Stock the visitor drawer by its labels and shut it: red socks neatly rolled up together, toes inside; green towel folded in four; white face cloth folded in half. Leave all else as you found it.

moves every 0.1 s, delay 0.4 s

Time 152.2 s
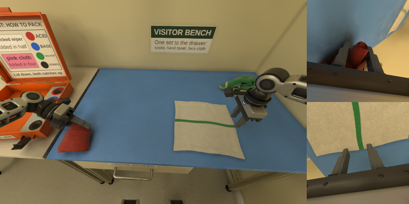C549 R586613319500600500513500599040e622542259 L430618314577561482561421497052e378559257 E500548

L482481509
L483477508
L488467507
L494458505501501500500
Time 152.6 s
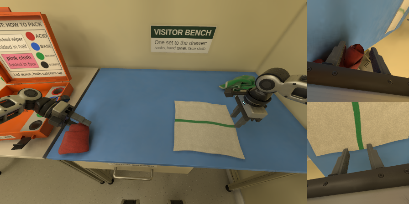C549 R586613319500600500513500599040e622542259 L429614315577561482561421497056e378557258 E500548

L504460503502503501500
L514470502504506502497
L525486502506510503500
L533499502508513504500e507502515
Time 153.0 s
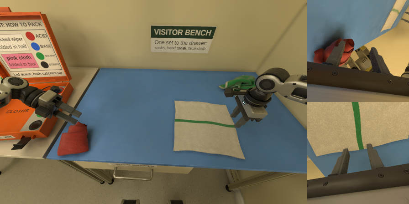C549 R586613319500600500513500599040e622542259 L423600318577561482561421496056e376553258 E500548

L539506502510514504500
L540508502510515504500
L540509502510515504500
L540509502510515504497
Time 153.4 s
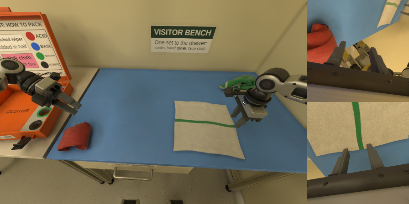C549 R586613319500600500513500599040e622542259 L431593319573565478563424484053e376551260 E500548

L540509502511515505500
L540509503511515505500
L540508503510514504500
L540509503510514504497e524504525
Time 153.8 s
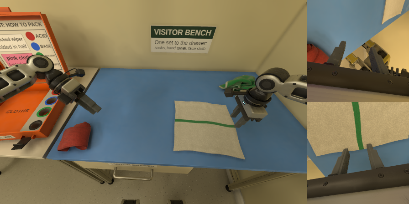C549 R586613319500600500513500599040e622542259 L448596320563573473561432460053e382554268 E500548

L540508503510515505500
L540508503511515505500
L540508503511515504500
L539509503510515504500
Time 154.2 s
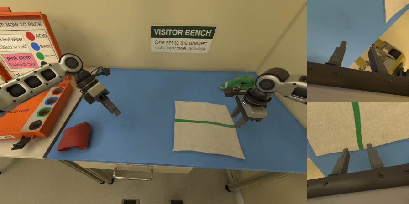C549 R586613319500600500513500599040e622542259 L467600321551582472553445435047e393559280 E500548

L539509504510515505500
L540508504510515505496
L540508504511514504500
L540508504511514504500
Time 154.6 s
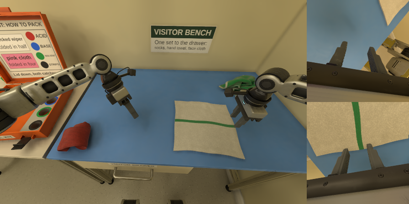C549 R586613319500600500513500599040e622542259 L484604322539589475539460417047e407560290 E500548

L540508504510515504500
L540508505510515505500e542492512
L540508505511515505500
L540507505511515504497
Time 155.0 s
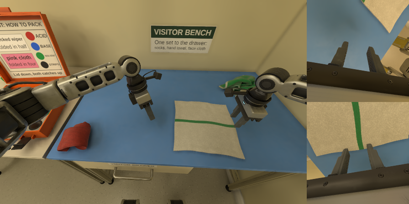C549 R586613319500600500513500599040e622542259 L501608323528594482522476406043e423560298 E500548

L540508504510515504500
L538507504510513504500
L524504503507508503500
L508501501
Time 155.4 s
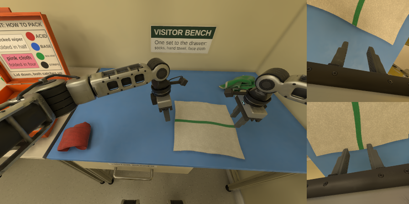C549 R586614319500600500513500599040e622542259 L516611325519598490503489401043e437558301 E500548

hold
L499500500500500499500
hold
hold
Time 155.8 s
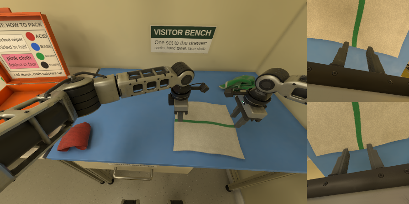C549 R586614319500600500513500599040e622542259 L529613326513599499488500401040e454556301 E500548

R500518500 L500518500
R500534500 L500534500
R500533500 L501533500
R500521500500499500487 L501520500500500500486
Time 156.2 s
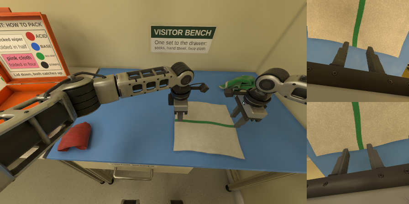C549 R586614319500600500513500599040e622542259 L529613327514599499488500401040e453556301 E500548

R500510500 L500510499
R500505500500500500490 L500504500500500500490
R500505500499500500490 L499504501500500500490
R501505499499500500491 L499504500500500500490
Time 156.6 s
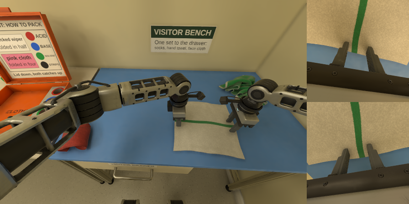C549 R586625319500600500513500599040e621546260 L529624327514599498488500401040e455561299 E500548

R501505499500500500491 L499504500500500500492
R501504499500500500495e500496502 L499503500500500501491
Re500497502 L499503500499500501494
R501503500 L499502501
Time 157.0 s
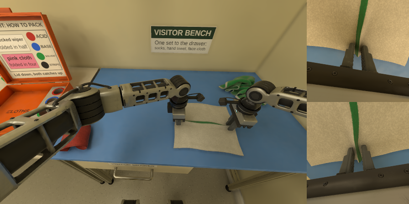C549 R586625320500600500512500599010e621547261 L529625327515599499488500401017e456562299 E500548

hold
R501502500 L500501501
R501502500500500500490
hold
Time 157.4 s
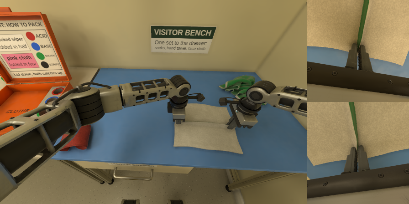C549 R586625320500600500512500599005e621545261 L529625327514599498487500401005e456562299 E500548

hold
R501482500 L499481500500500499500e494489505
R501461499 L500461500500500498500e489480509
R501451497501502500500 L501452502502501498500
R502455493502505499500 L503456502502504498500
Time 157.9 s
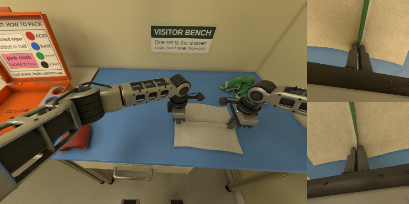C549 R586625319500600500512500599004e621545261 L529625327514599498488500401005e456562299 E500548

R503461489504508499500 L507460504504508498500
R504466485505511498500 L509465506506511499500
R504468482507513498500 L512468508508513499500
R505470481508515498500 L513470508509514499500
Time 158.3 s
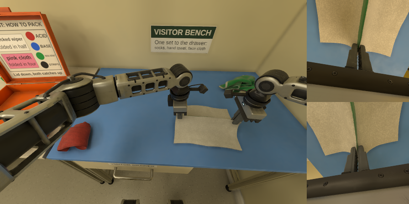C549 R586610318500600502514498599004e624540256 L529610327516599500486502401005e452553302 E500548

R505471480508515497500 L513471508509515499500
R505473481508514497500 L512473508509514499500
R503483488505509498500 L508483505506509499500
L503494502
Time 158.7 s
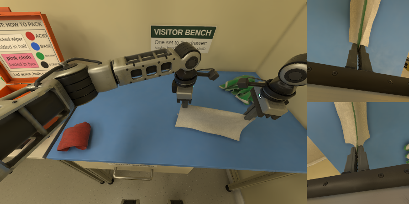C549 R587597313503600509527490596004e626536248 L533596329519598504473510404005e454548303 E500548

R500500500 L500500501
hold
hold
hold
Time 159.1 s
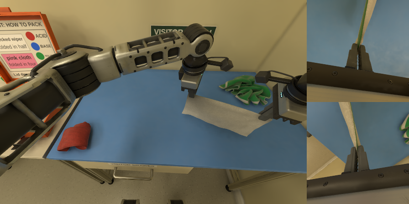C549 R589586306509598519544479587004e628533238 L537586332522597512455521413005e457542304 E500548

hold
hold
hold
hold
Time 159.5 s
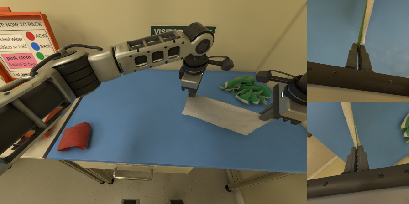C549 R589586305509598518544479587004e628533238 L538586332522597512455521413005e457542304 E500548

hold
hold
hold
hold
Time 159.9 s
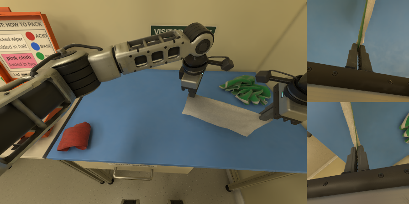C549 R589586305509598518544479587004e628533238 L537586332522597512456521413005e457542304 E500548

hold
hold
hold
hold
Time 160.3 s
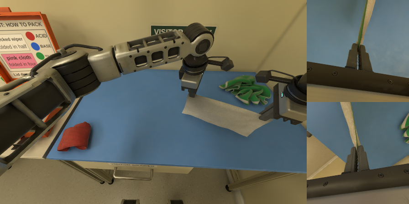C549 R589586305509598518544479587004e628533238 L537586332522597512456521413005e457542304 E500548

hold
hold
hold
hold
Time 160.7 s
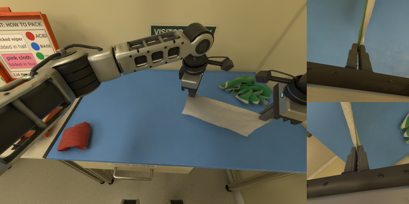C549 R589586305509598518544479588004e628533238 L537586332522597512456521413005e457542304 E500548

hold
R501501494499508499500 L511501502505505498500
R500502487498516498500 L523503503509510495500
R500503484498519498500 L529503502511513493500
R499503485498519498500 L529503502512513493500
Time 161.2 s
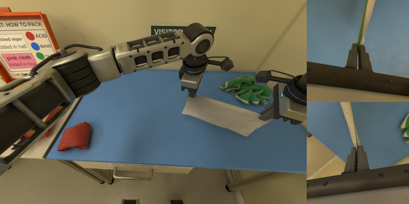C549 R589586305509598518544479587004e628533238 L537586332522597512456521413005e457542304 E500548

R499503485497519497500 L528503502512513493500e508502498
R499502484497519497500 L528503502512513493500
R499503484497519498500 L528502502512512493500
R499503484497519498500 L528503501512512494500
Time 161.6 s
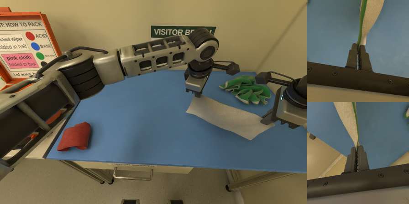C549 R589587301514598514558480579004e628533239 L545587333530594519447533421005e460543303 E500548

R499503484497519498500 L528502501512513494500
R498502484498519497500 L528502501511513493500
R498502484498519497500 L528502501511512493500
R498503484497519498500 L528502501512512493500
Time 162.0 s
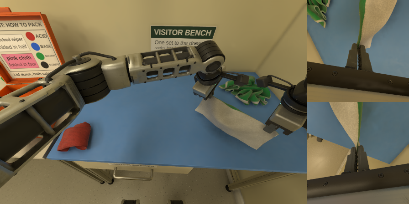C549 R589588294521598504579480558004e628534241 L559588334545585529438552442005e465545302 E500548

R499503484497519498500 L528502501512513493500
R498503484497518498500 L527502501512513493500
R498502484497518498500 L527502501512512493500
R498503484497519497500 L527503500511512494500
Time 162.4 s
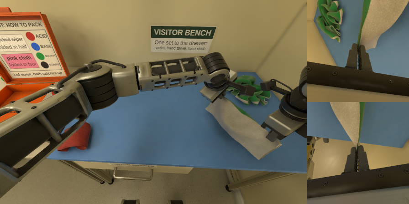C549 R588589288525597496590479538004e628534241 L569589334556576532435565461005e468548300 E500548

R496506486498517497500 L522505500510511494500
R492510489498514497500 L513509501508510495500
R485516494499508496500 L498517501503508498500e497515497
R479522498500503495500e492511531 L485522502500505501500
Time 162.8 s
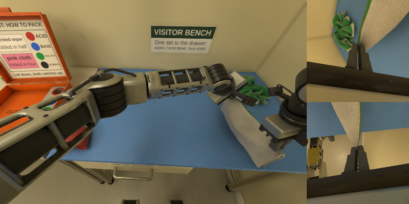C549 R587590281525596485596477514004e628535242 L581590334569564533437576485005e473551297 E500548

R474524500501501495500 L475524503498503506500
R471522501501500497500 L470523503497503509500
R469522500501499498500 L468523503497503511500
R469522500502499498500 L468523503497503512500
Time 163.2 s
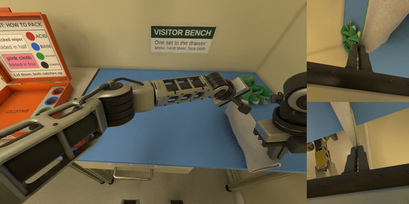C549 R584594277526594478596472495004e627537246 L587594334578556528441580503005e477555294 E500548

R468522501502499498500 L468522503497503513500
R469522501502499498500 L468521503498502512500
R469521501502499498500e473515532 L468520503498502511500
R470520501502499498500e471511531 L469520503497502510500
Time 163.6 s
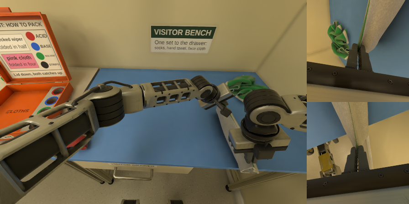C549 R570605277532593480594466495004e619546265 L574605335571567521431572504005e468558297 E500548

R472518501503499499500e472511525 L471518503497502508500
R474516500504499500500e474509521 L473517503497502507500
R476515500504498500500e474506520 L474515502497502505500
R478513501504498500500e476506517 L476513502497501503500
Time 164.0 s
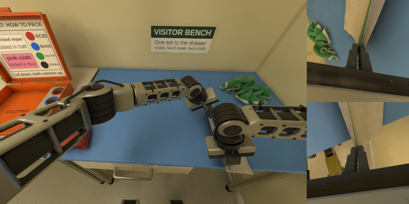C549 R557614278535592483593463495004e607553279 L561614335560578516420560505005e462559298 E500548

R486508501 L484508503
L494502501499500501500
L499500501500500501500
hold
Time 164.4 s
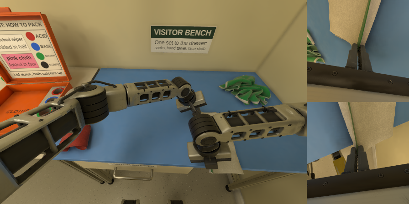C549 R547621278537592489593463495004e596557287 L550621336554583510416554505005e456561299 E500548

R499500500500499500510 L499500501500499501507
R499500500500499500508 L498499501
R499500500499500500511 L497499501500500500519
R498499500 L497499500500500500500
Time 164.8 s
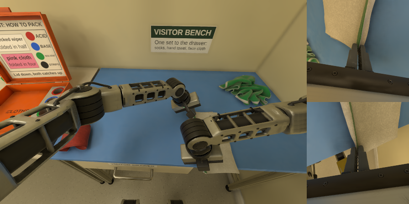C549 R544622278536593491593463494004e595557288 L548622336554584509416554505005e456561299 E500548

R496498500500500500500 L496498500
R488494499e487496510 L489494502
R481487498e480489517 L481487505500500501500
R479476498500500502500e481477519 L479476506500500502500
